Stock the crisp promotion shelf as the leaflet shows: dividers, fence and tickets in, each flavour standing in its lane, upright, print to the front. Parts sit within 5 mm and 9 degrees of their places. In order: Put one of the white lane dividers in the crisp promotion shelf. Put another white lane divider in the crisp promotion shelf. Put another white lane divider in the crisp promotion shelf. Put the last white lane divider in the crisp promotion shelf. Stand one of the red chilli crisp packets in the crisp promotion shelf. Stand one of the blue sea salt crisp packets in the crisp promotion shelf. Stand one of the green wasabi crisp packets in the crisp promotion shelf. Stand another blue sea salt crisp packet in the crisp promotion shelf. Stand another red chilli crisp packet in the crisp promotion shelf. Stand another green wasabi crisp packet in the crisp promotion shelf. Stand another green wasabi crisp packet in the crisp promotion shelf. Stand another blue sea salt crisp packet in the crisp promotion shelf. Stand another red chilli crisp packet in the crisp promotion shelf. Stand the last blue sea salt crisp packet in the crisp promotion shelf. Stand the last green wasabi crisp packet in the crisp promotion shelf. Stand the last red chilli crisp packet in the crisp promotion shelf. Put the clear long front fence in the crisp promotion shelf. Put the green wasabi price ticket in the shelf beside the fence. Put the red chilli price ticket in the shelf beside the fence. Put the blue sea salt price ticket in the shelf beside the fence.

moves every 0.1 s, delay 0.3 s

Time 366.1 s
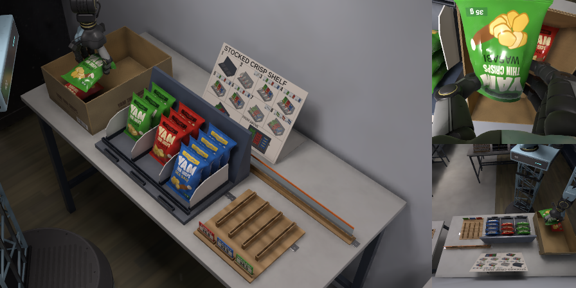C546 R388815670501600506423497563078t500449676i530550678m500550678r470550678e382635639

R516486477521496495500e532501481
R516487477521496495500e536510483
R516489476521496495500
R516491475521497496500
R517494472522498496500
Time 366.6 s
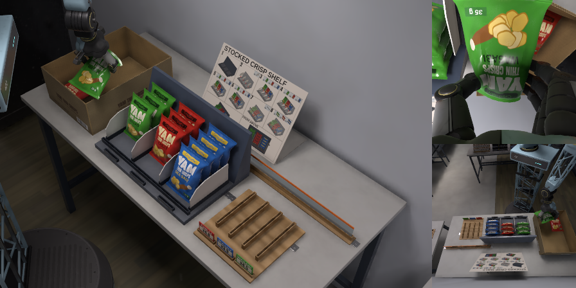C546 R396806660507591542417482552078t500448676i530550678m500550678r470549678e388628631

R519496467522498495500
R520499463522499495500
R518505458518504494500
R515511454514509492500
R512515457510513490500
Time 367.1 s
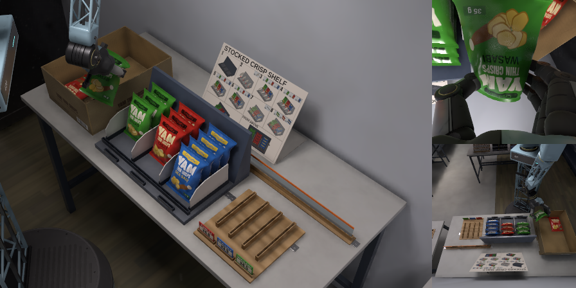C546 R405800646512567573412473539078t500448676i530550678m500550678r470549678e412643621

R508517463506517488500
R505518467503520487500
R503518468502521487500
R503518469502521486500
R503518475501517489500e515561466
